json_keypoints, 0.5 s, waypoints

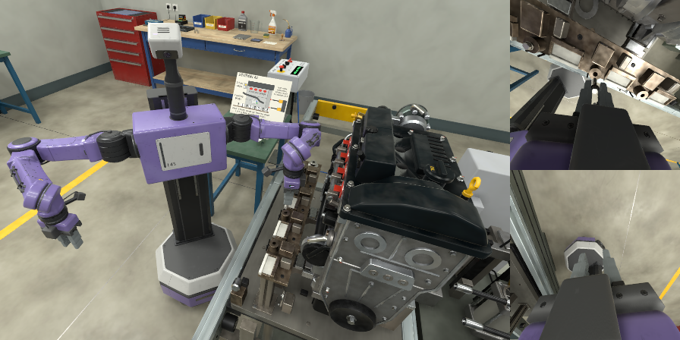R 319 -411 175, 0 1 -100, -50 -86 0, 30. L 430 306 256, -1 1 -100, 90 -44 -1, 15. Base. Camera 1007 -75 920, -72 31 -62, 36 93 5
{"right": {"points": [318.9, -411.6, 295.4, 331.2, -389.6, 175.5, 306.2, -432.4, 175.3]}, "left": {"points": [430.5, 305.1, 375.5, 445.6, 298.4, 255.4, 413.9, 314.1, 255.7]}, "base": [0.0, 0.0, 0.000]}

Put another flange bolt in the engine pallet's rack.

{"left": {"points": [430.8, 305.6, 345.1, 439.3, 302.2, 225.0, 421.1, 311.2, 225.2]}, "base": [0.1, 0.0, 0.000]}
